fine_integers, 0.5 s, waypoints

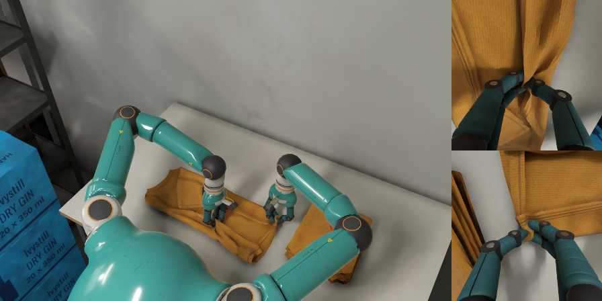R 513 -56 28, -9 9 -99, -1 100 9, 0, tips 0 -5 145, 12 10 147, -12 12 145. L 391 104 22, -8 0 -100, -100 0 8, 0, tips 0 6 146, 12 -2 146, -12 -5 148. Camera -362 -589 1327, 55 46 -70, 60 -80 -5
51319,-5590,2785,209,-30505,-1315,0,0,-546,14467,1151,956,14724,-1151,1242,14528,39102,10382,2196,21843,-21743,-942,0,0,565,14581,1152,-221,14614,-1152,-466,14790

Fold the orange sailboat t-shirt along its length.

51321,-5595,2780,207,-30506,-1299,0,0,2189,12690,1152,-1603,13355,-1151,-797,13560,39776,10305,2255,22103,-21990,-393,3269,0,2520,14561,1151,-2342,14684,-1152,-2358,14674
